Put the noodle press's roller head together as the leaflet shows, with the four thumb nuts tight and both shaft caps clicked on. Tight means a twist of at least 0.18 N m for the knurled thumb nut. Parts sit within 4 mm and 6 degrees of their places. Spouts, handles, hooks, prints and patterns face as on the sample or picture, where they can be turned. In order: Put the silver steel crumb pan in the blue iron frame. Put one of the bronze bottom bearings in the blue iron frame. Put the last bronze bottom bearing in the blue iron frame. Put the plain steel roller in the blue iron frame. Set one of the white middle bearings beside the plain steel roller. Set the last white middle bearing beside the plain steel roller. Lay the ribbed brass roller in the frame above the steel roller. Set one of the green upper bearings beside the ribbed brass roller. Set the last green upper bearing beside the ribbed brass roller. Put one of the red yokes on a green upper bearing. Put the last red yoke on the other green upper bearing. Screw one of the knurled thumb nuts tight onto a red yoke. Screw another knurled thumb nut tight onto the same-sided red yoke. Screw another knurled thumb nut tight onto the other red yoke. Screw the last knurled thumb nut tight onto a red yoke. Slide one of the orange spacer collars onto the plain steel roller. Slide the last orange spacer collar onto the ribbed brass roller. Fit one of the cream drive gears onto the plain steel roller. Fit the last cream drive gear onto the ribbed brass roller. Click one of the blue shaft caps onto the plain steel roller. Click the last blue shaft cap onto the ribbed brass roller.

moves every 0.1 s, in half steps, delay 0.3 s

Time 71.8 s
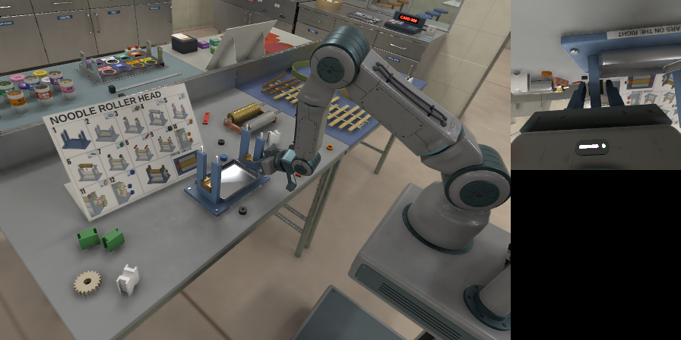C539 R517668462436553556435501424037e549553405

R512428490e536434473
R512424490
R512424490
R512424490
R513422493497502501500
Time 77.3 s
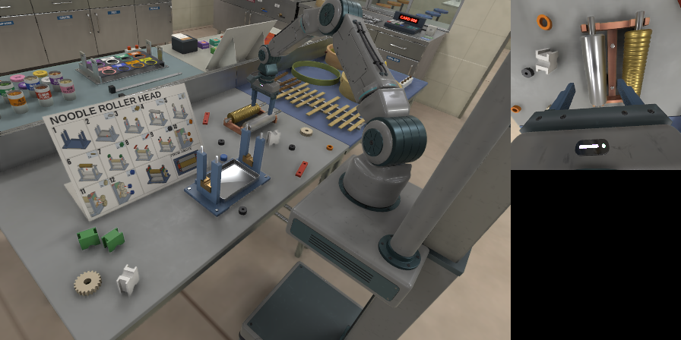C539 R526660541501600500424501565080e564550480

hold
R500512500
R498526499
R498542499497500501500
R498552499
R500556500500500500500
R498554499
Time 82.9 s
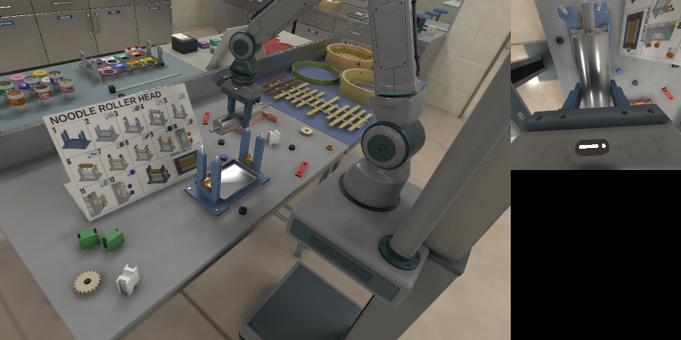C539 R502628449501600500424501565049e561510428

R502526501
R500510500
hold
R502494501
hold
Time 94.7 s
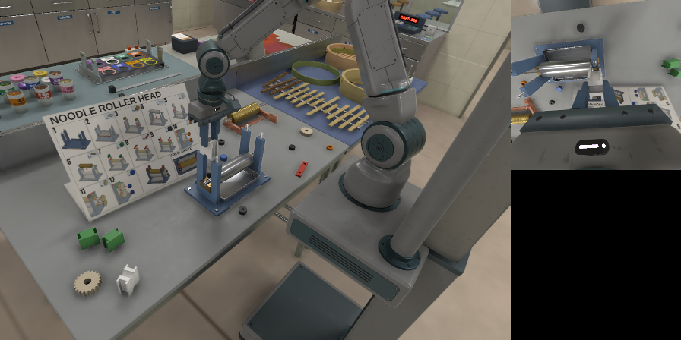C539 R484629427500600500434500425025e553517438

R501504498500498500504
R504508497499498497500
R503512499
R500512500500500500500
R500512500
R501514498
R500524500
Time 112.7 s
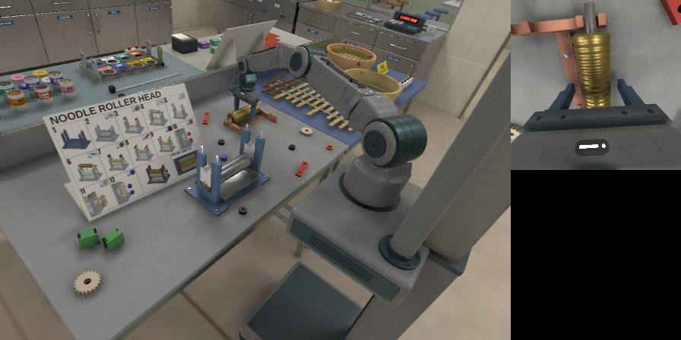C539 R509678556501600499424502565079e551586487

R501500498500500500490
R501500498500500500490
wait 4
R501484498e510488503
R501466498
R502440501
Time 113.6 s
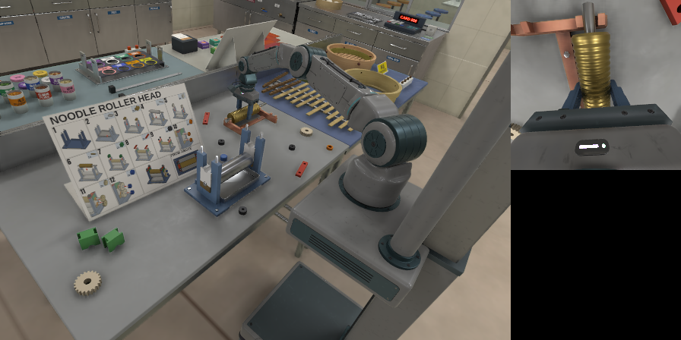C539 R509678556501600499424501565049e551586487

R502420501
R499398502
R500388500
R500382496
R501384489
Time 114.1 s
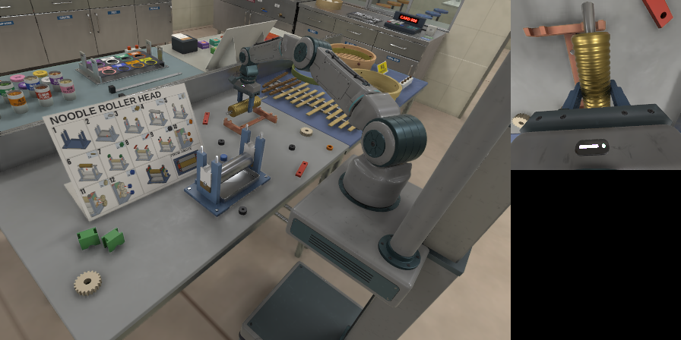C539 R509667555501600499424502565050e553579487

R498388472
R498396452
R496414428
R494432410
R493450398e522408444
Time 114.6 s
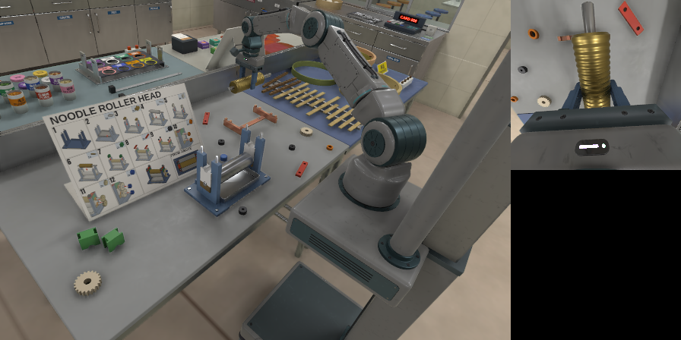C539 R508636550501600499424501565049e556555480

R493462394
R494472392
R493478389
R493482389
R493486389
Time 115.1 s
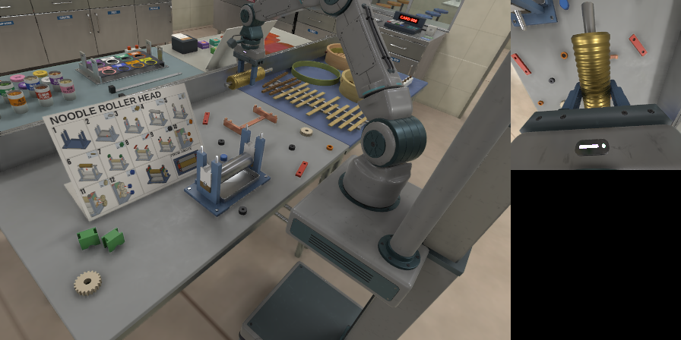C539 R507625526501600500424501565049e560535467

R495488390
R493492389
R493492389
R494494392e509470451
R494494392
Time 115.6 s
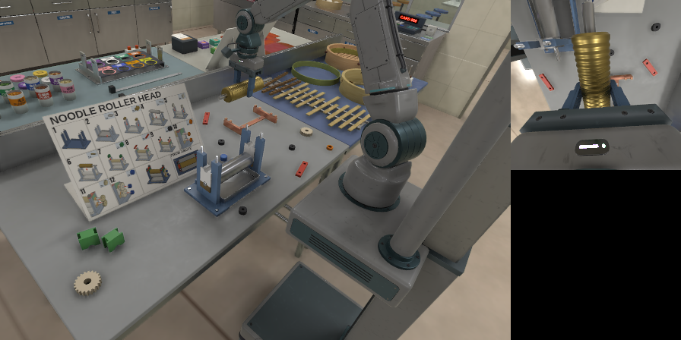C539 R504623493501600500424501565049e562517447

R494496392
R493500389
R494504392
R495518399500500500500
R497532413
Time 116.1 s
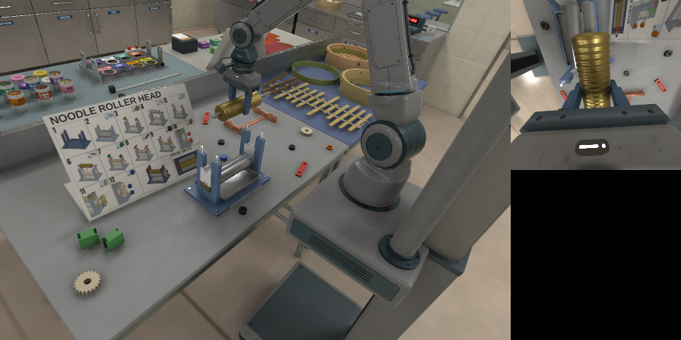C539 R502624466501600500424501565049e563511436

R498548447
R499554479
R501546498
R502528501
R503508499
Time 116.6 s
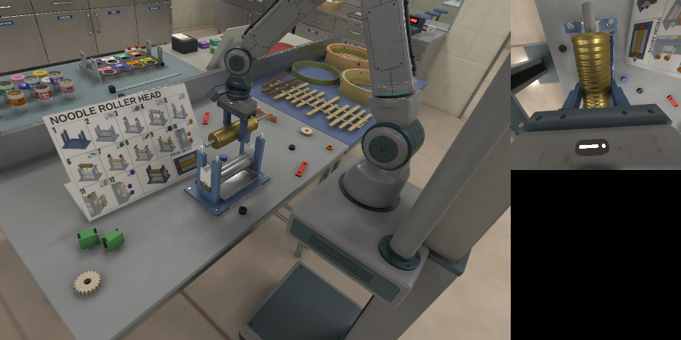C539 R500636444501600500424501565049e557512429

hold
R502492501
hold
hold
hold
hold
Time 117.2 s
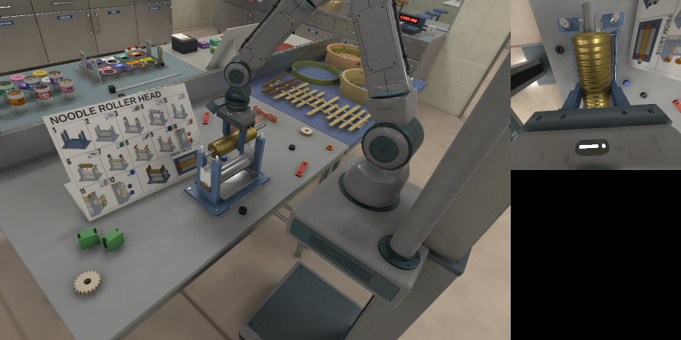C539 R501641445501600500424501565049e554514431

R503492499
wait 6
R499496502500502500500
R498502504
R499504502
R502504501e497506510
R503504499
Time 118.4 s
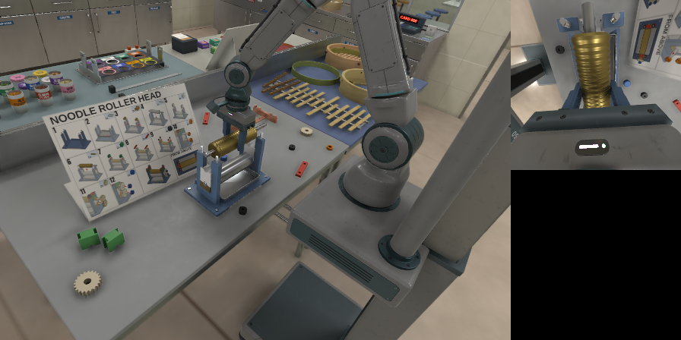C539 R501641445501600500425501566049e554514431

R502506501
R501516498
R501524498
R501530498
R502532501
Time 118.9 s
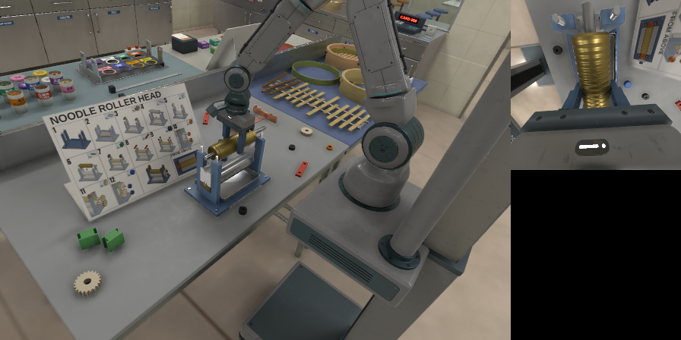C539 R501644445501600500425501566049e552515433

R502526501
R500514500
R501502498
hold
hold
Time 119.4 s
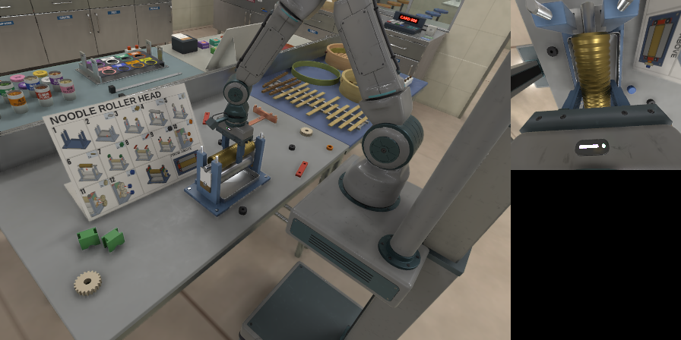C539 R501654445501600500425501566049e545520436

R502500501500500500512
hold
hold
hold
hold
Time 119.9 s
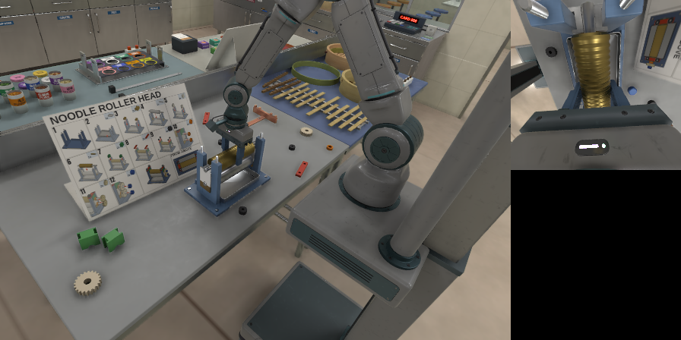C539 R501655445501600500425501566049e544521436

hold
R500484500
R500464500
R500448500
R498440499
R492430494499502502500
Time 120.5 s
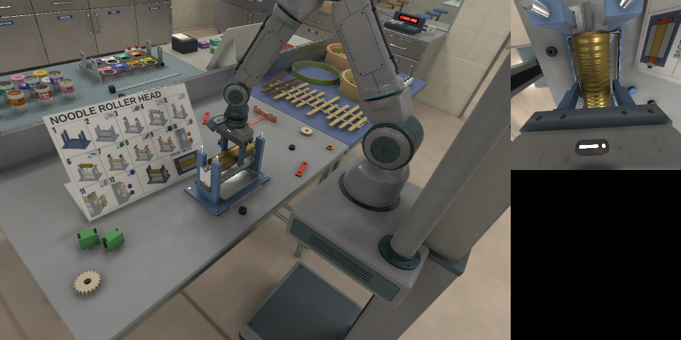C539 R501654445501600500425501566061e545520436

R481424484498504504494
R453440460497506505500e514486480
R422462438496506504500e483504485
R406482425496508504500e459516484
R405490423496508504500e450522484
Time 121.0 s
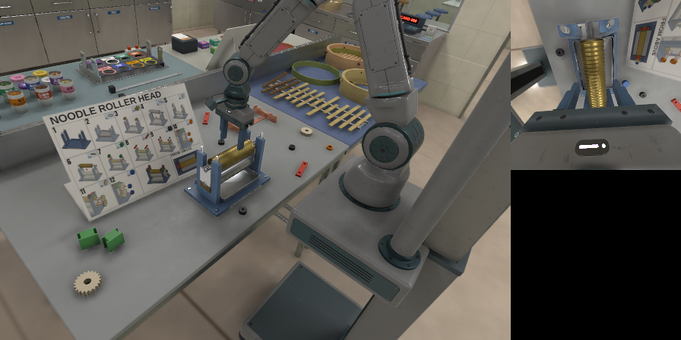C539 R499637443499600499426500567061e556512430

R406492424496506504500
R406496424496506507500
R406498424496506507500
R406498424496508504500
R406500425496508504500
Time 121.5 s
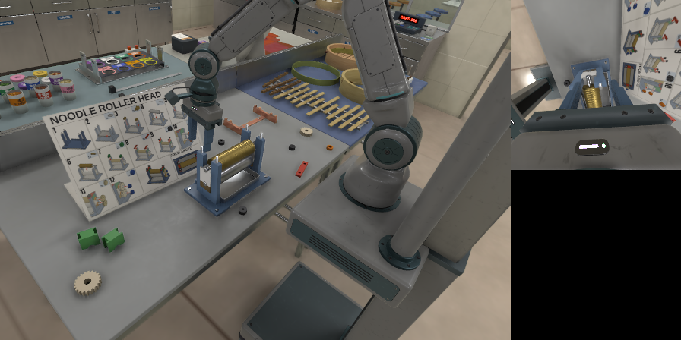C539 R474631425495600496430500572055e545516425

R406502424495506506500e441546475
R406504424496506507500e442550473
R407508426496506507500
R408514424495506506500
R408520424495508506500
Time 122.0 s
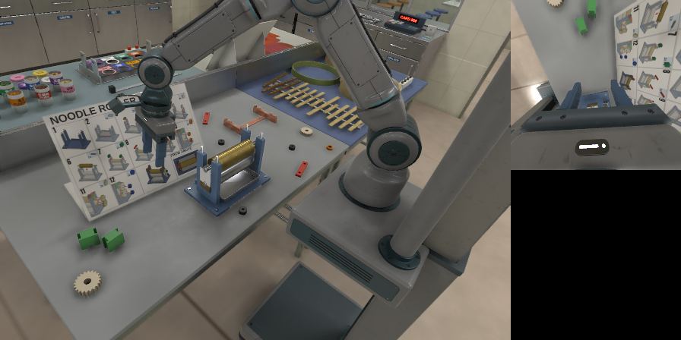C539 R446631402490599493436499577055e526530416

R410532430495508506500
R416548435495506506500
R438576450495506506500
R460598468495506506500
R480600486497506505500e475566496
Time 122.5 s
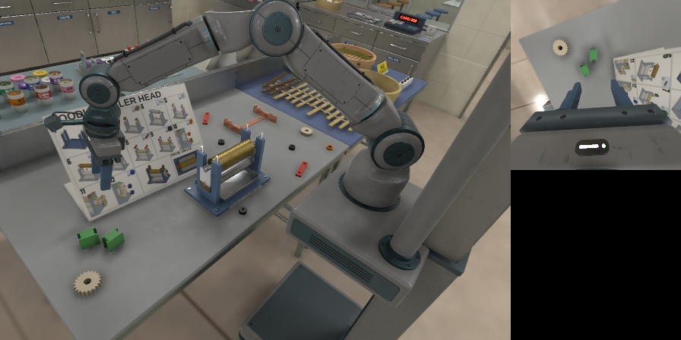C539 R420637382484598489441499581055e509552404

R493592496497506505500e482550504
R499568502
R501544503
R501522503499500502500
hold
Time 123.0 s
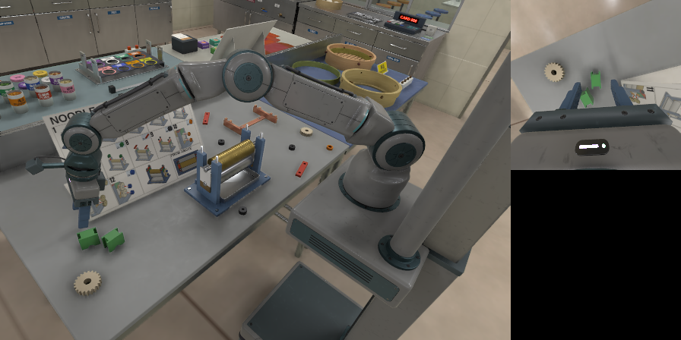C539 R412660376480597487445500584055e503567401

hold
R500498500
hold
hold
hold
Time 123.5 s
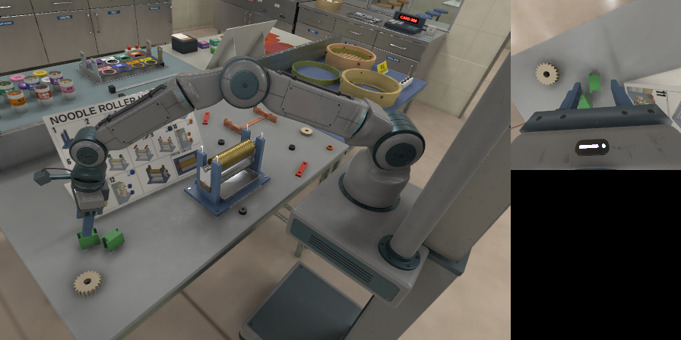C539 R412666376479597487445500584055e502570401

hold
R501510498
R502522496498500499500
R502534496
R501540498
R501534498
R500524500
R500510500
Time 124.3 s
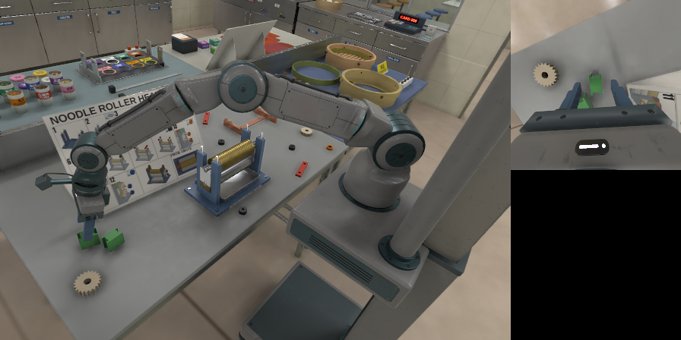C539 R413671376479597486445500584055e501574401

hold
hold
R500500500500500500460
R500500500500500500460
R500500500500500500460
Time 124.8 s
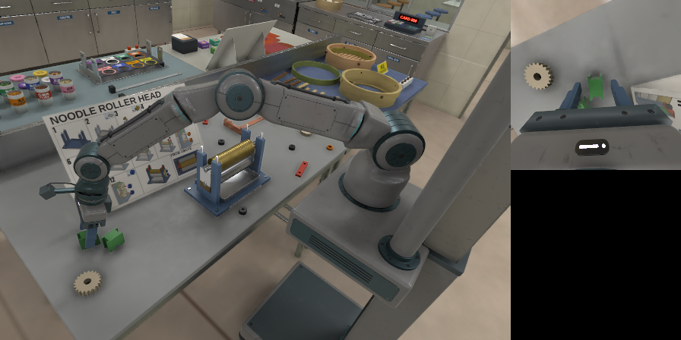C539 R413676375479597486445500584055e500576401

R500498500500500500474
hold
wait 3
R502482501
R502462501502494501500
R502434501504478500500
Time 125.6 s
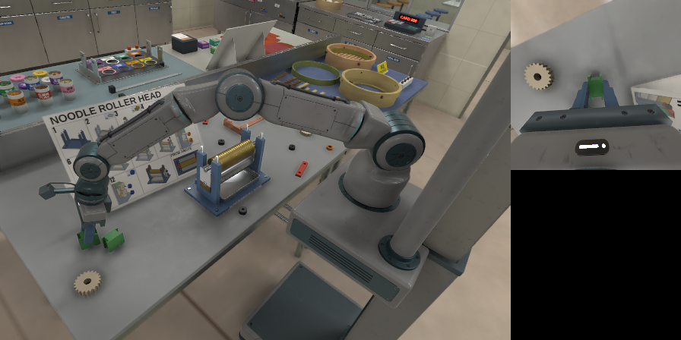C539 R413676375479597486445500584025e500576401

R507414504506462496500
R520400514507452495500
R537398525507446495500
R557410542507444495500e531424554
R575428556504442496500
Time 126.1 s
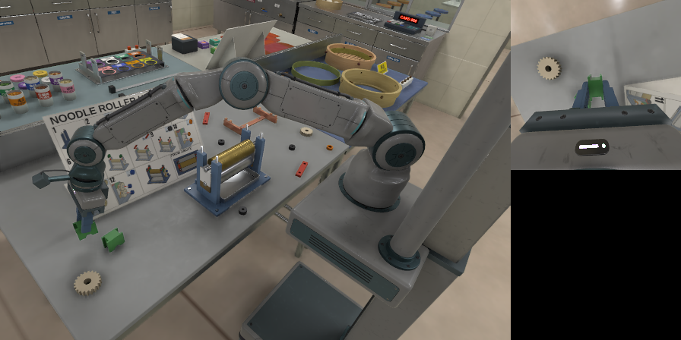C539 R413663376482597486433498574025e502569402

R586444564503442495500
R594454568503442495500
R595460568502442496500
R594464570500444496500
R596468571498444495500e558456567
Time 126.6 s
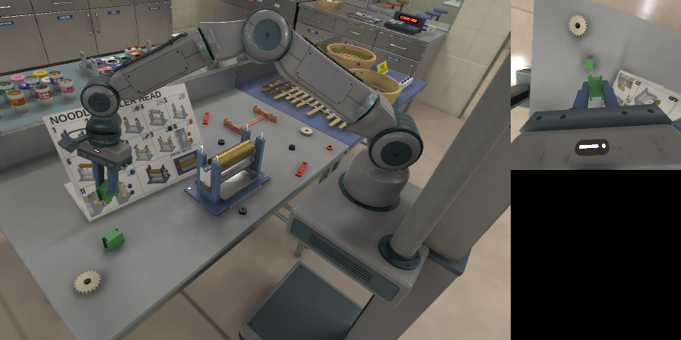C539 R430640387494599484405499530025e512548416

R597470569496442494500e560462566
R596470571496442496500e564462559
R597470569494442495500e567464554
R599474570494442495500e569470550
R594480570491444495500
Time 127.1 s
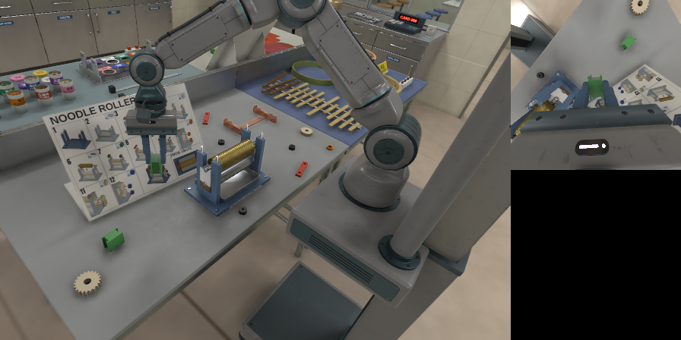C539 R456631406506598484403502476025e529533433

R578500558491452495500
R558524541493462496500
R529536522495478497500
R507534508
R502522501
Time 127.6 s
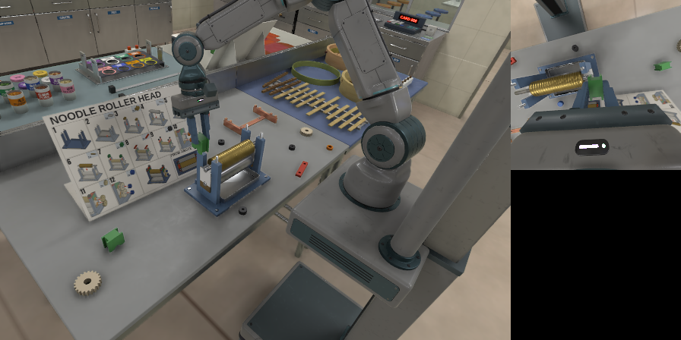C539 R481625423518597483427501431025e546526446

hold
R500500500502500501500
hold
hold
R500498500
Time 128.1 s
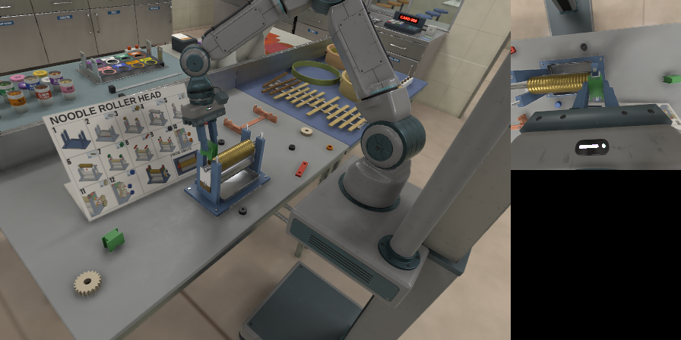C539 R485632426521596482434500425025e546528449

hold
hold
hold
hold
R502506501501500498504
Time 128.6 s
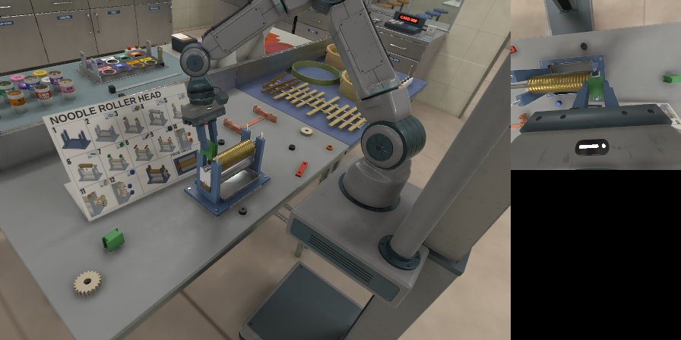C539 R484632426520596483434500424025e546528449

R502510501
R502512501
R502512501
R500516500
R500522500
R501532498
R501538498
